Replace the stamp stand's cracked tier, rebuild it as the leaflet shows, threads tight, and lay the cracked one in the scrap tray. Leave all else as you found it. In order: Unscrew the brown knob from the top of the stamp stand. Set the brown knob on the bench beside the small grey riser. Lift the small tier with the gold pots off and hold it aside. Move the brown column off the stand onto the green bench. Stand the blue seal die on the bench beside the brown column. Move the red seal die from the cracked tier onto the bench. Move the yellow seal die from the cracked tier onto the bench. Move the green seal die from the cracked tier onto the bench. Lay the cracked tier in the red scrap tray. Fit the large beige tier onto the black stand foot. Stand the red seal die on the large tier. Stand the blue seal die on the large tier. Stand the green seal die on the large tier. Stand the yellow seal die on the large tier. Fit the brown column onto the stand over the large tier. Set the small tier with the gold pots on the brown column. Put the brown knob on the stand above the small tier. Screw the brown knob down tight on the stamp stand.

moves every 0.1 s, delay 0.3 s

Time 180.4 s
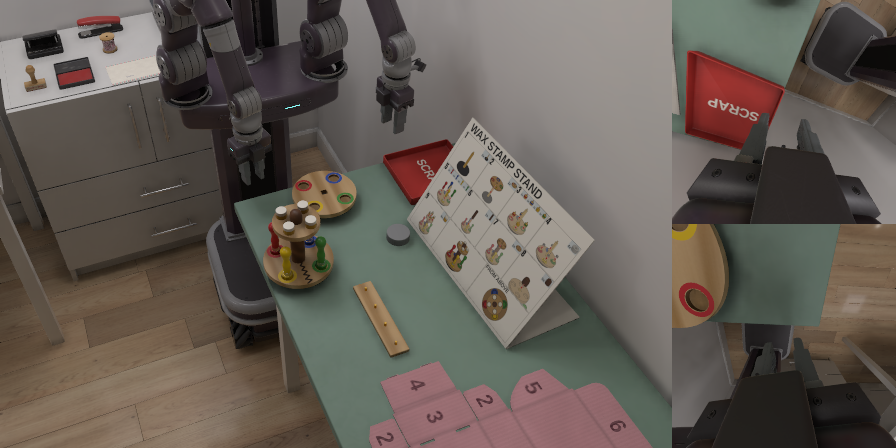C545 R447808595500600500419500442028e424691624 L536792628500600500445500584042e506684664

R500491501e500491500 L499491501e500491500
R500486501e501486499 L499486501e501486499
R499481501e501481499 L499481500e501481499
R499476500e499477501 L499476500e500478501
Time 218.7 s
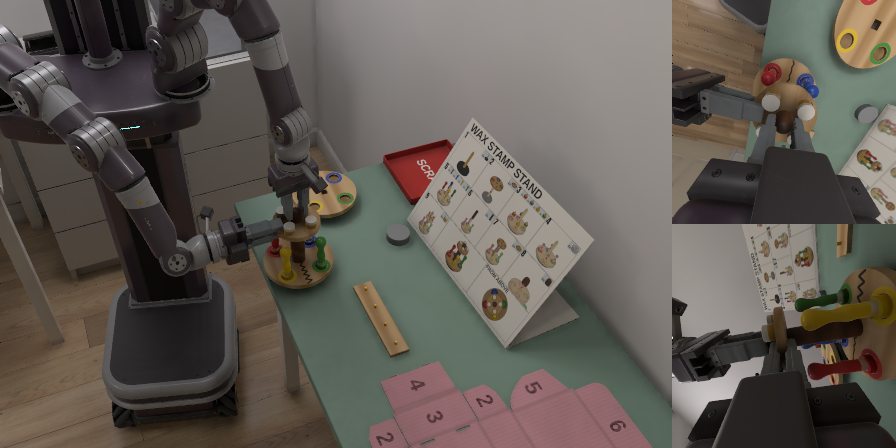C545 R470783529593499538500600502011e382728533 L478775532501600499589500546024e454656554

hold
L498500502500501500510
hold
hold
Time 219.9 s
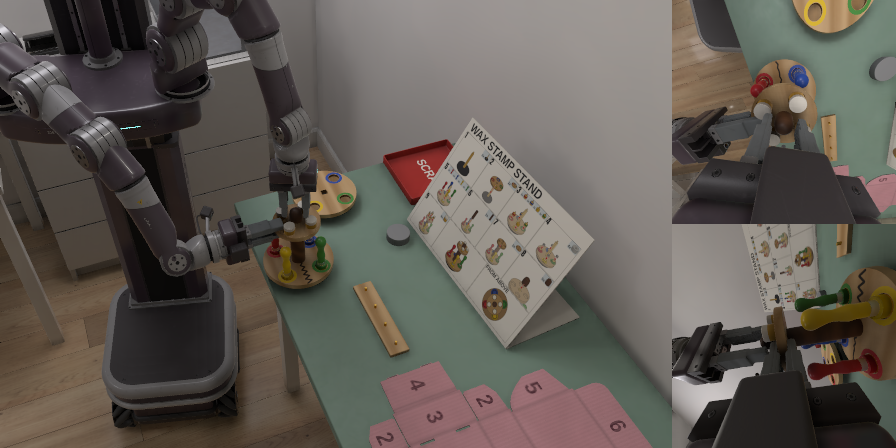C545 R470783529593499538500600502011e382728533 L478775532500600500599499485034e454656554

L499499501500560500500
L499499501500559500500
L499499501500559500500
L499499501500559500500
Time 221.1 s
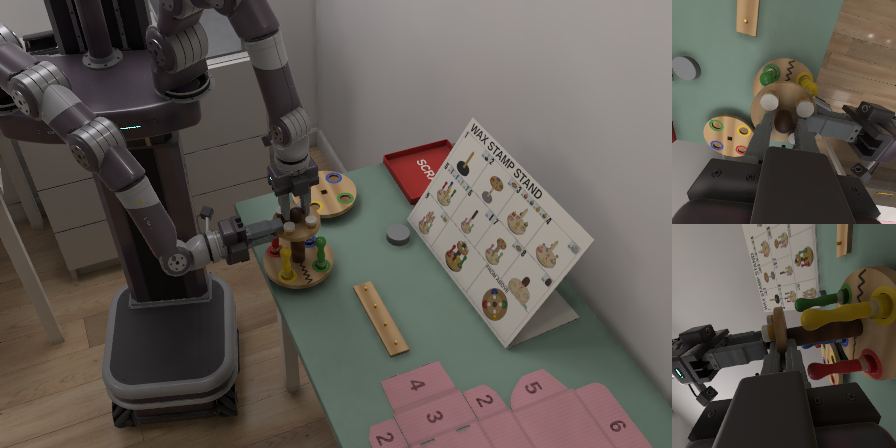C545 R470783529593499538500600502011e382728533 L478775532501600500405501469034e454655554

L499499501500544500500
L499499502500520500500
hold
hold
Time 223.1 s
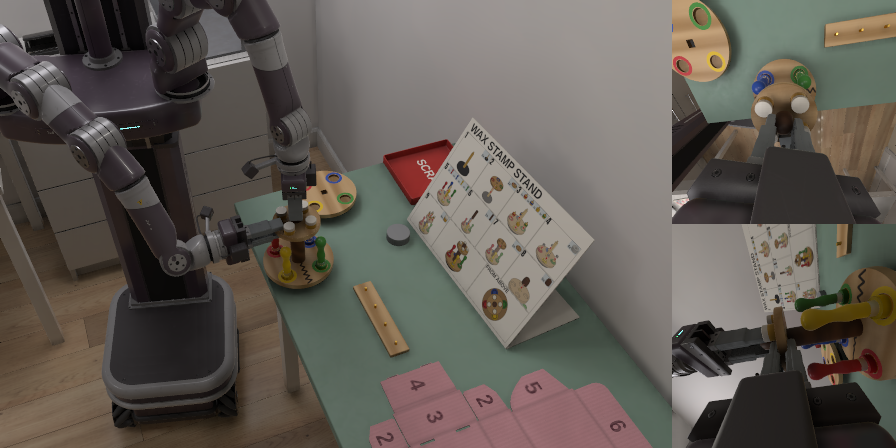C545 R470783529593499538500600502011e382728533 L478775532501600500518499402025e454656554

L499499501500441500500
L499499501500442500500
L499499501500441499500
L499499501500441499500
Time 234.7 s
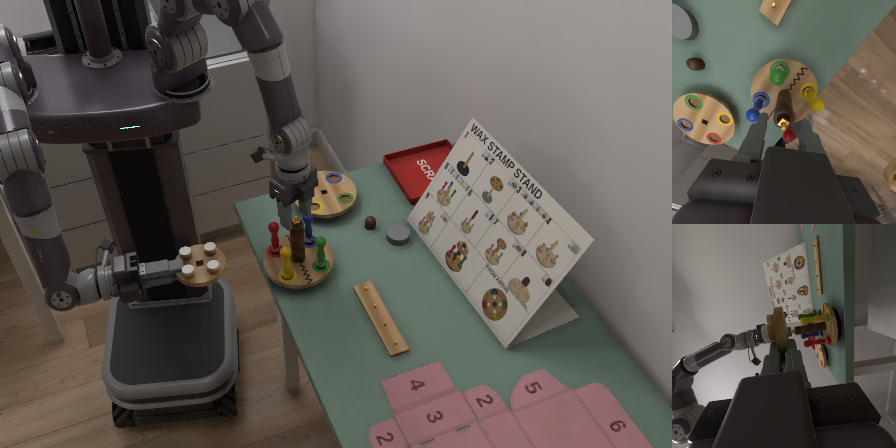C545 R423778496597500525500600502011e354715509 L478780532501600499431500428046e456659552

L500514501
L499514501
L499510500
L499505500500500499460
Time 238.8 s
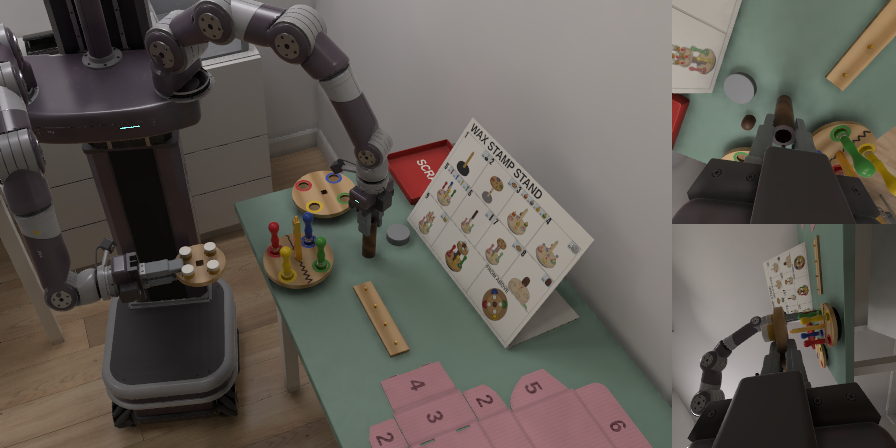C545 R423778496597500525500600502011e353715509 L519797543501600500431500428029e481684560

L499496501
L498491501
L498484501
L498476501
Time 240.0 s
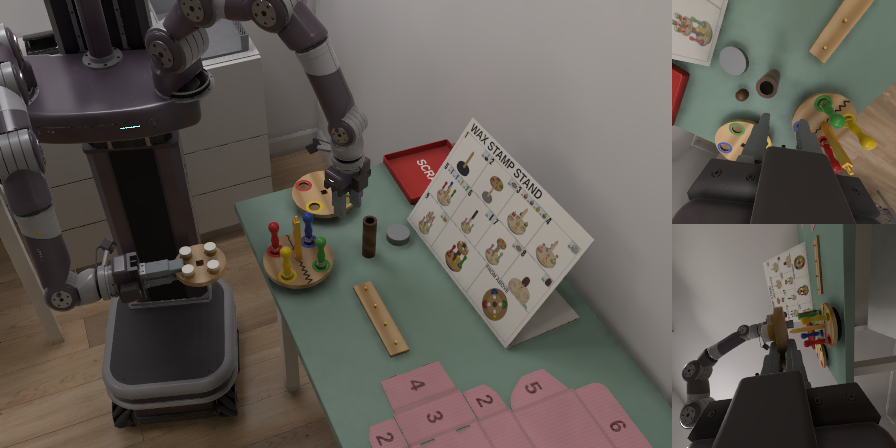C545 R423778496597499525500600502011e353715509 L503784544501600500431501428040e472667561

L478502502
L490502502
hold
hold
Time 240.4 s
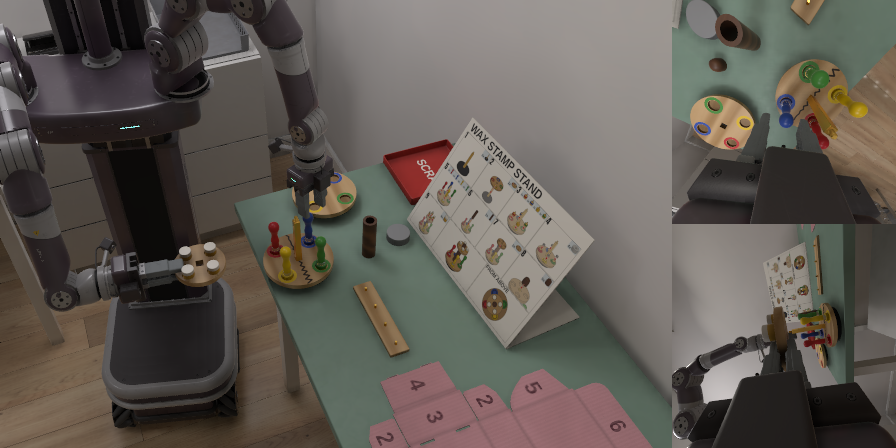C545 R423778496597499525500600502011e354715509 L485785545501600499431500428040e464662559

hold
L498501501
L498504501
L499509501
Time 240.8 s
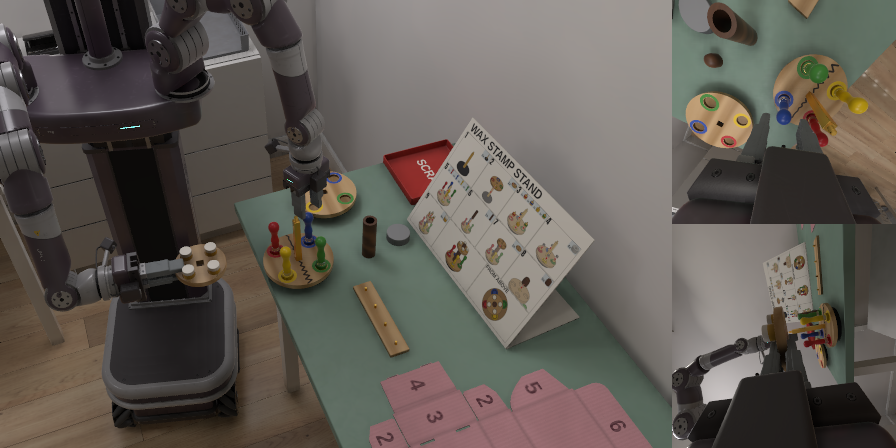C545 R423778496597500525500600502011e354715509 L484785545501600499431500428040e463662559

L499512501
L498513501
L498513501
L498510501
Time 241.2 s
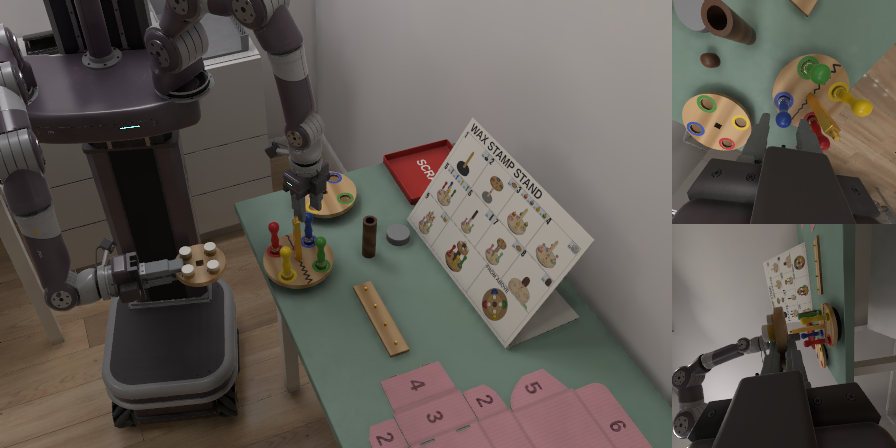C545 R423778496597500525500600502011e354715509 L484788545501600499431500428040e464664558

L499506501
hold
hold
L498499501500500500460
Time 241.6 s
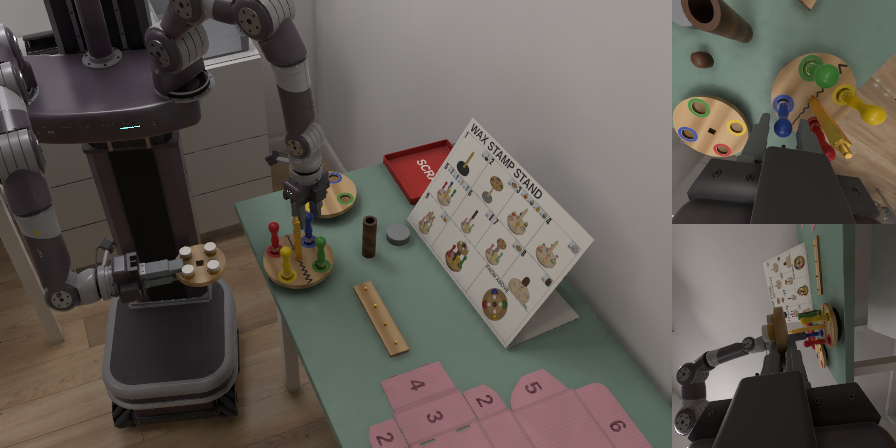C545 R423778496597500525500600502011e354715509 L484794545500600499431500428040e466669557

hold
L499499501
hold
L499498501
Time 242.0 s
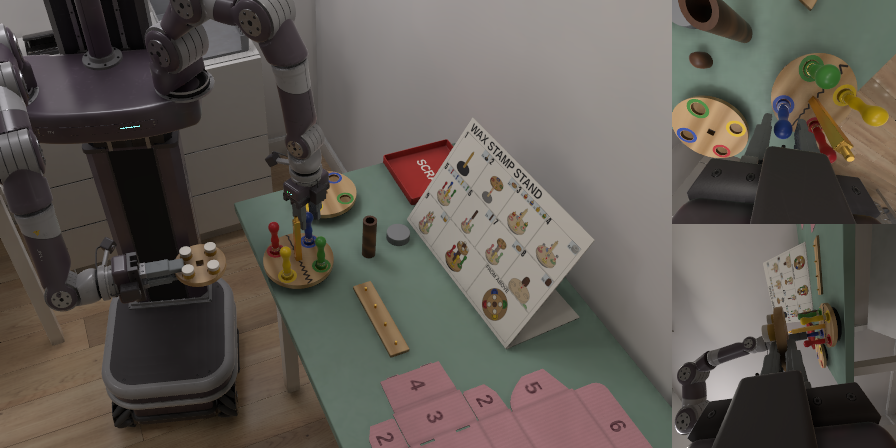C545 R423778496597500525500600502011e354715509 L484794545500600499431500428023e467670556

L499496501
L500492501
L503487502
L507484504
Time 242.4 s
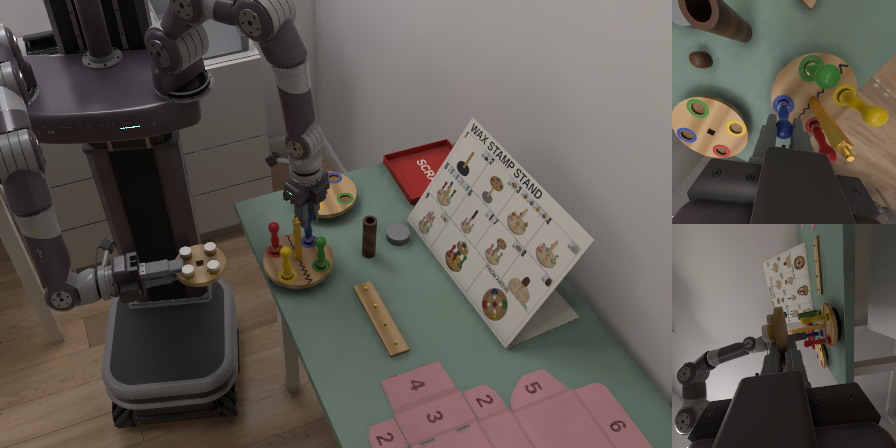C545 R423778496597500525500600502011e354715509 L484794545500600499431499428023e467670556

L515485508
L524490511
L532501514500501500500
L535511515
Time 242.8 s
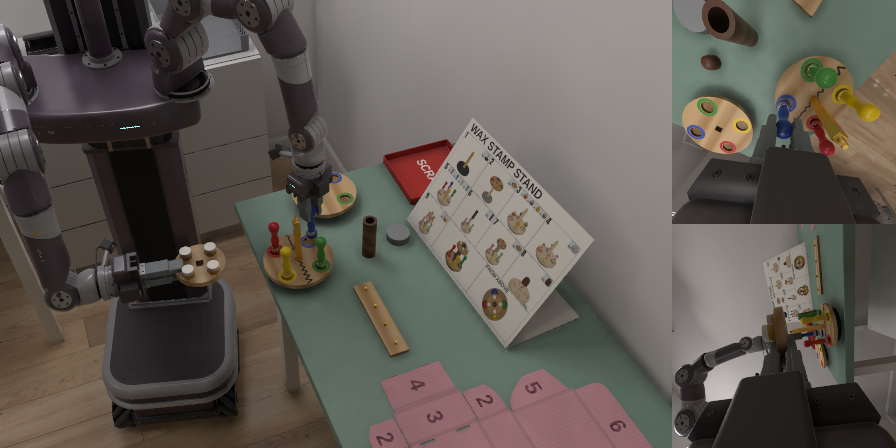C545 R423778496597499525500600502011e354715509 L486789546500600499431499428023e466666558

L530519513
L522523510
L514521507
L507515504
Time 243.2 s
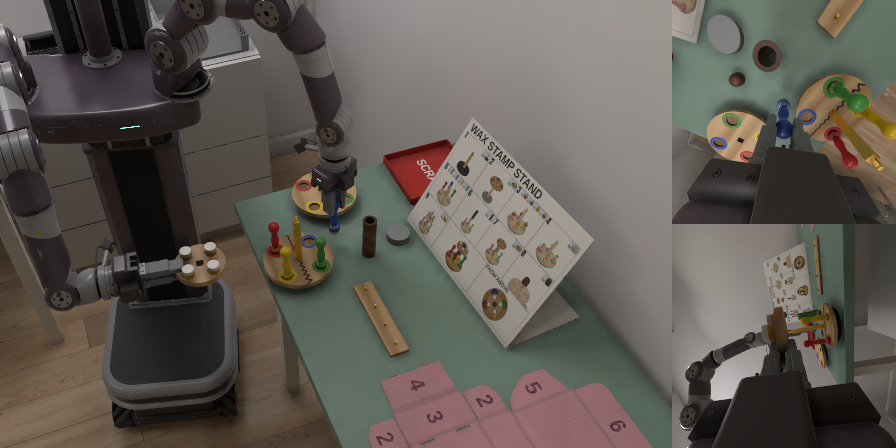C545 R423778496597500525500600502011e354715509 L500791552500600499430499428023e472669564

L502509502
L499504501
hold
hold
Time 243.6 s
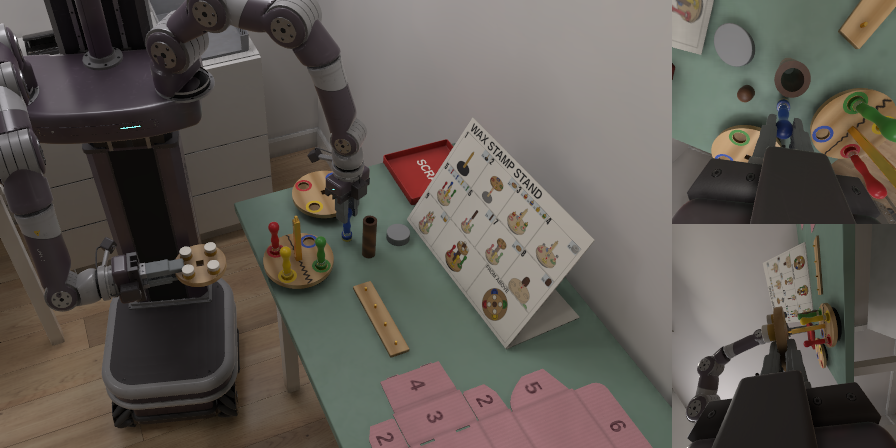C545 R423778496597500525500600502011e353715509 L506800554500600499430499428023e478678565

L499499501500500500517
hold
hold
hold
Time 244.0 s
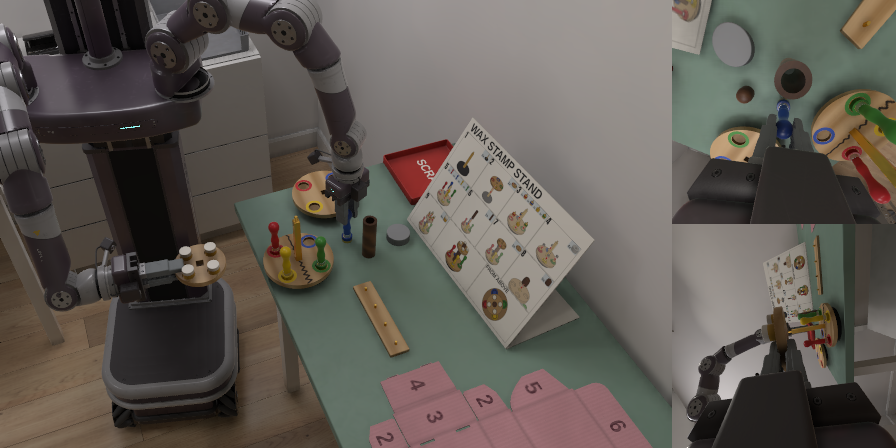C545 R423778496597500525500600502011e353715509 L506801554500600499430500428023e479679565

L499498500
L499495500
L499490501
L496482501
L492476501
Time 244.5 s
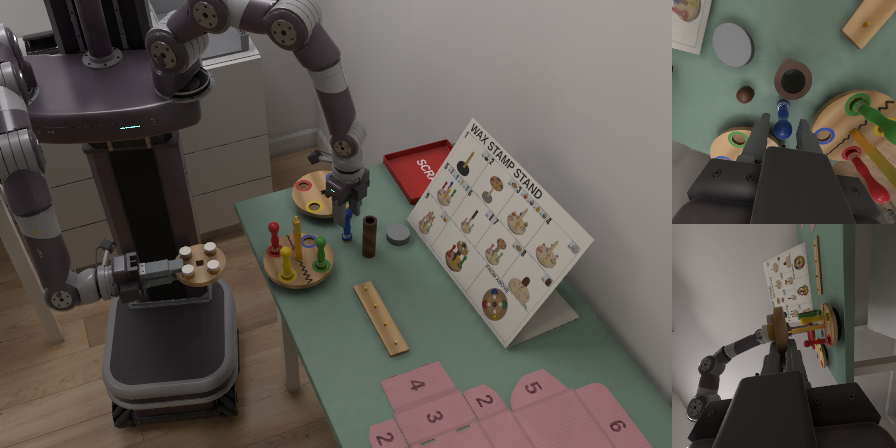C545 R423778496597500525500600502011e353715509 L506800554500600499430500428040e479679565

L482473501
L472472500
L460476497
L451481493
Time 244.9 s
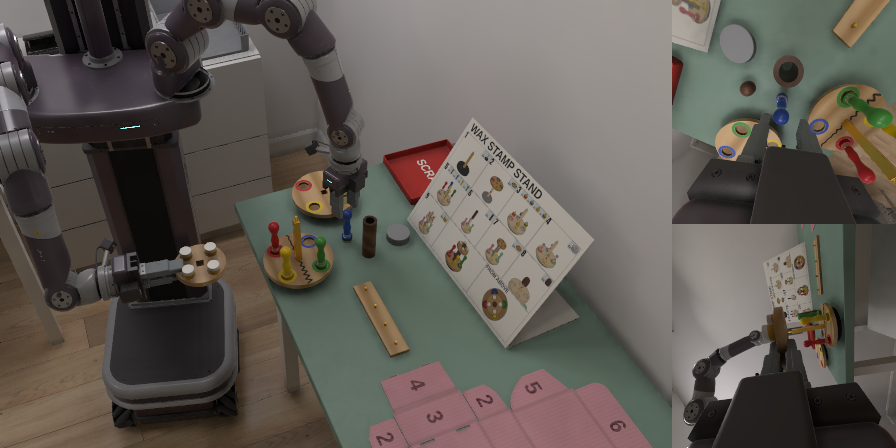C545 R423778496597500525500600502011e353715509 L504792554500600499430500428040e476673566

L448488487
L450494481
L454501476
L461505473
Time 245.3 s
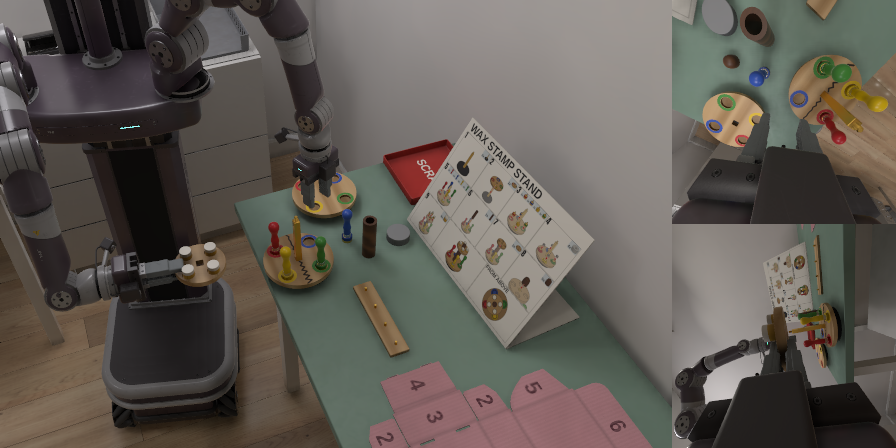C545 R423778496597499525500600502011e353715509 L489784552501600499430500428040e465661564

L471506478500500500500
L480504486
L489502493
L495501498
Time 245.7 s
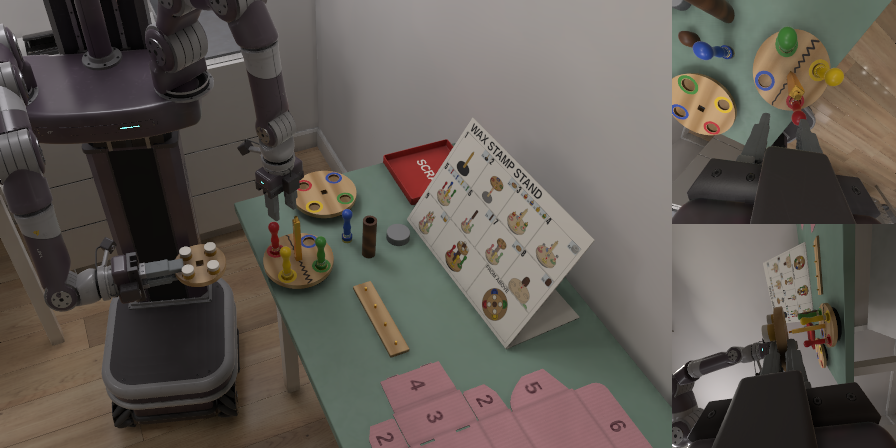C545 R423778496597500525500600502011e354715509 L469784540501600499430500428040e455659555

hold
hold
hold
L499502501
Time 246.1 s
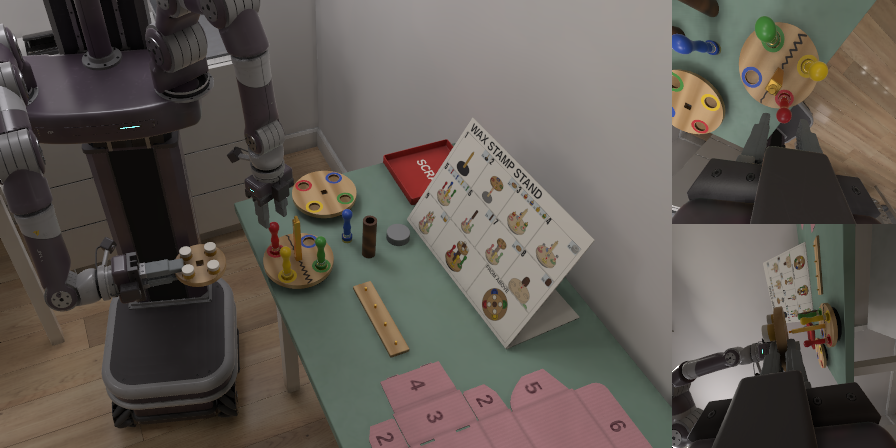C545 R423778496597500525500600502011e354715509 L465785537501600499430500428040e452660551

L499505501
L499509501
L499512501
L500514500
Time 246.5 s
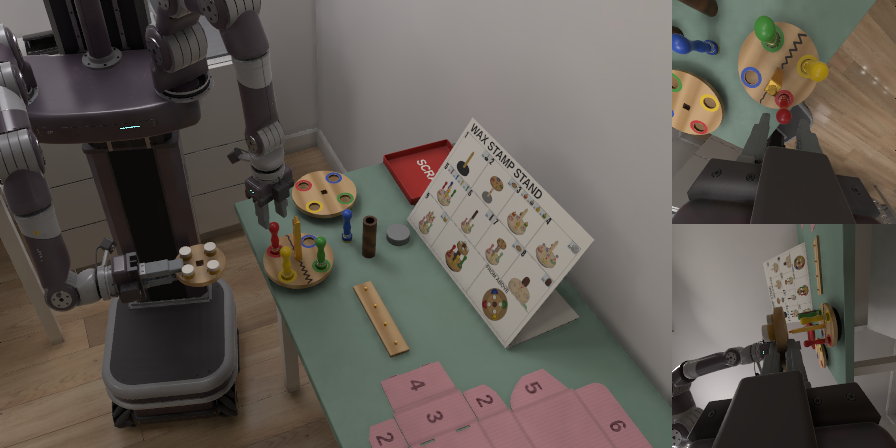C545 R423778496597500525500600502011e354715509 L465786537501600499430500428040e452661551

L499513501
L499510501
L499506501500500500460
L499502501
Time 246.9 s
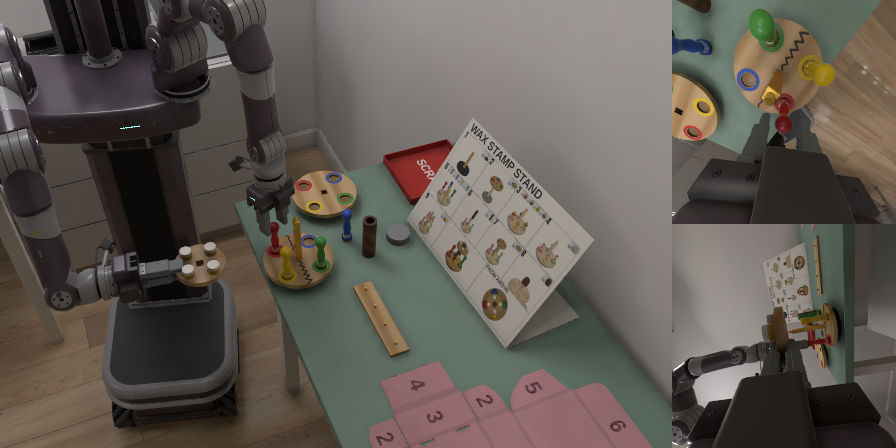C545 R423778496597500525500600502011e354715509 L465791537501600499430500428040e454665548

hold
hold
hold
L499495501
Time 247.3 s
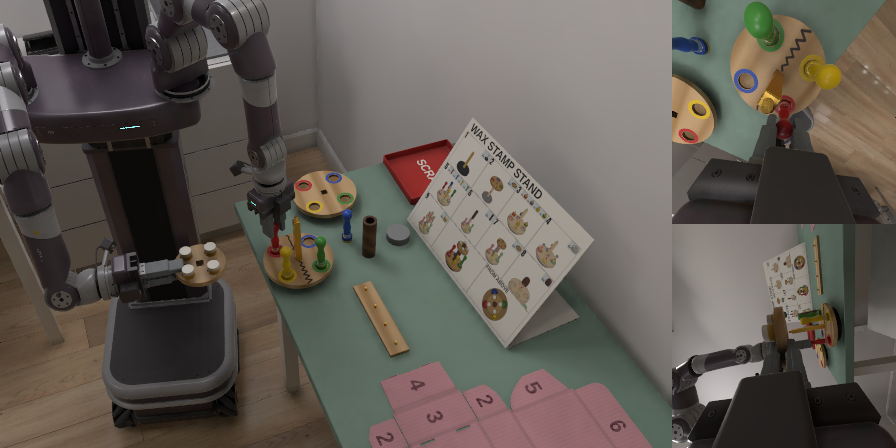C545 R423778496597500525500600502011e354715509 L465794537500600500430500428023e456668547

L499490501
L499482501
L499475501
L499470500
L499467498
L502465491
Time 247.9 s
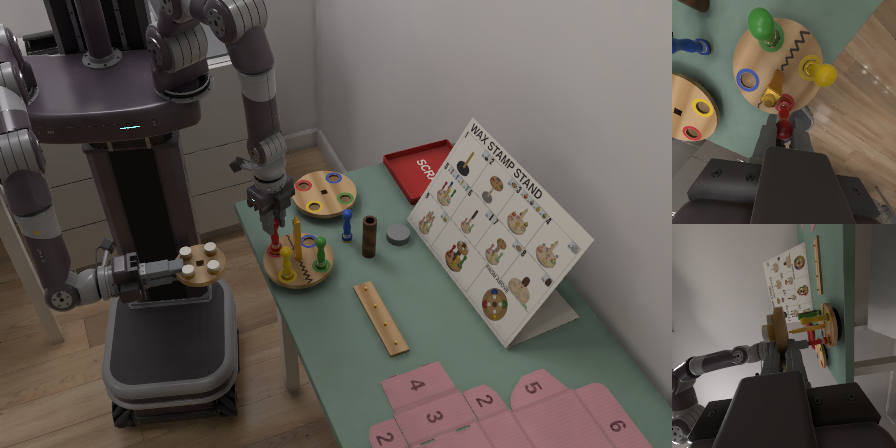C545 R423778496597500525500600502011e354715509 L465790537500600499430500428023e454665549

L505466482
L509467470
L512469461
L515476459
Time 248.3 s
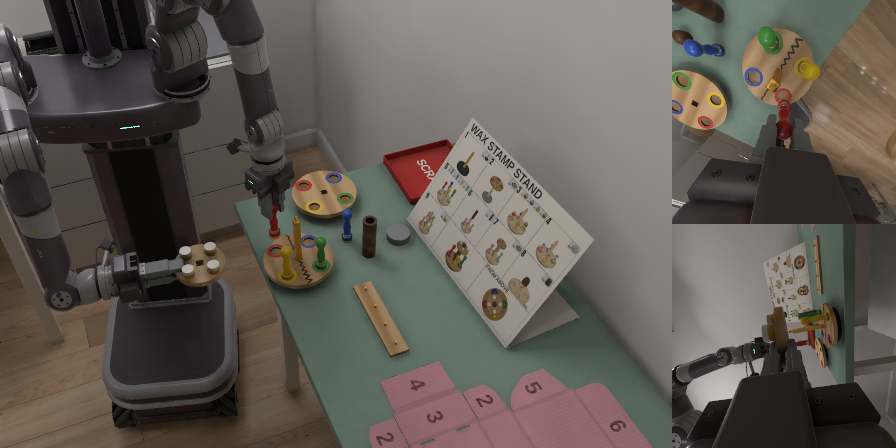C545 R423778496597499525500600502011e354715509 L466777535501600499430500428023e449654554

L519486462
L524503471
L529518480
L533532489
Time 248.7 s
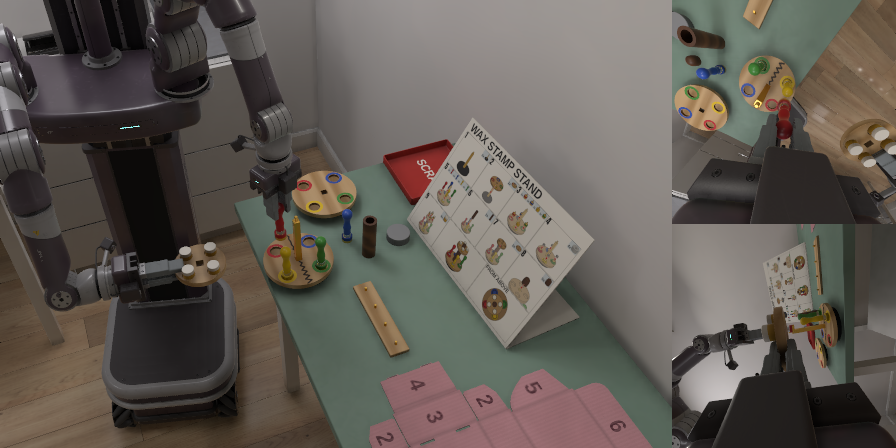C545 R423778496597500525500600502011e354715509 L471764520500600500430500428023e446650552

L535542495
L535546497
L532545498
L525541499
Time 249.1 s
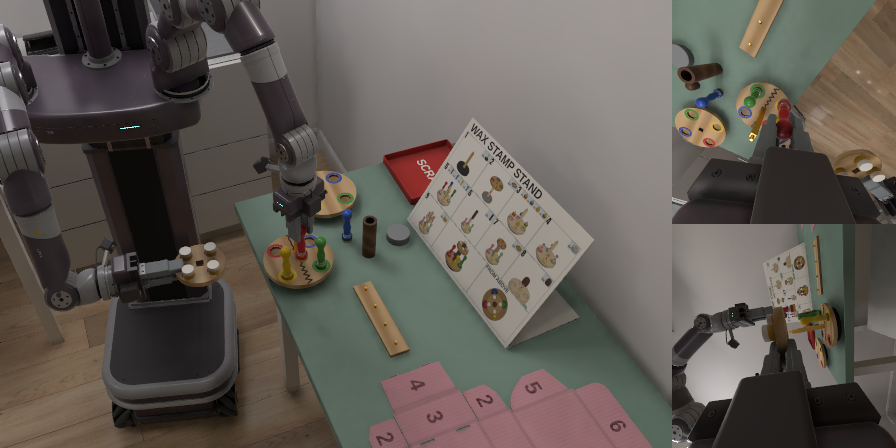C545 R423778496597500525500600502011e354715509 L484771510499600500430500428023e454661545

L517536500
L509527501
L502520501
L500511501
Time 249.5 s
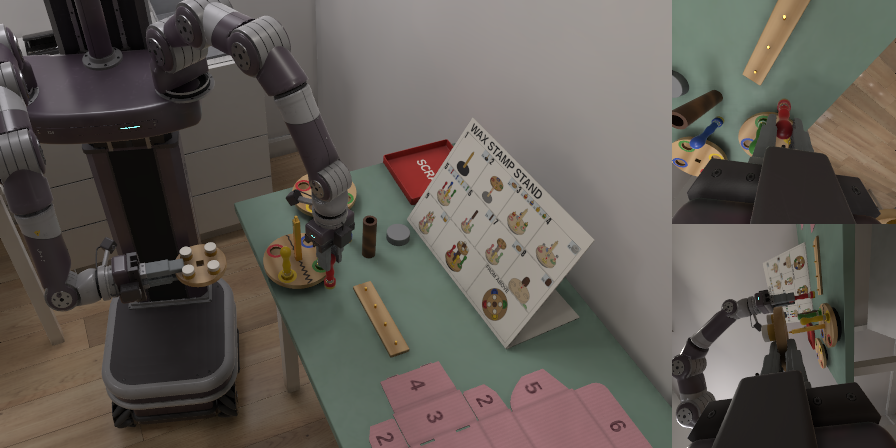C545 R423778496597500525500600502011e354715509 L497788508499600500430500428023e466680540

L499505502
hold
hold
hold
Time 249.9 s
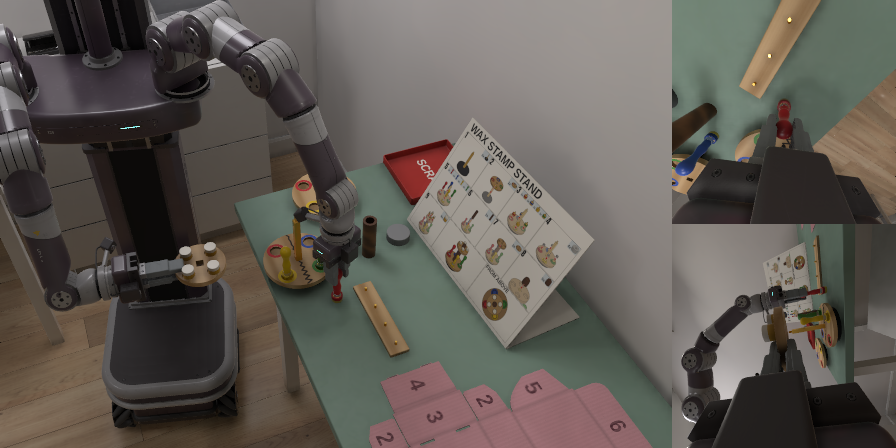C545 R423778496597500525500600502011e354715509 L501800508500600500430500428023e468688539

L499499501500500500517
hold
hold
hold
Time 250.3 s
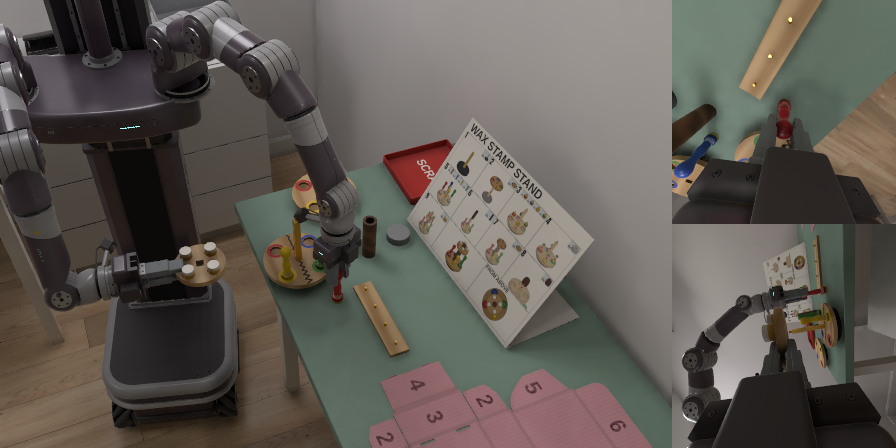C545 R423778496597500525500600502011e354715509 L501801508500600499430500428023e468689539

L498496501
L498492501
L499486501
L499478501
L494473503
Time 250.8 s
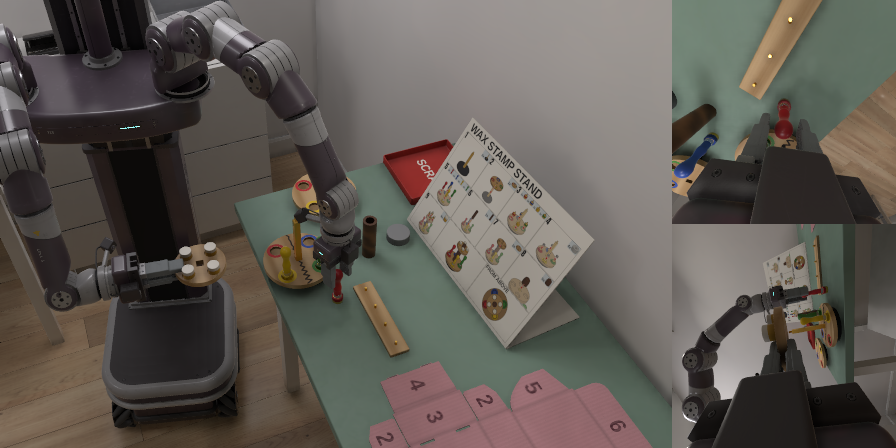C545 R423778496597500525500600502011e354715509 L501800508500600500430500428040e468688539

L486472505
L475477510
L463484515
L457490517
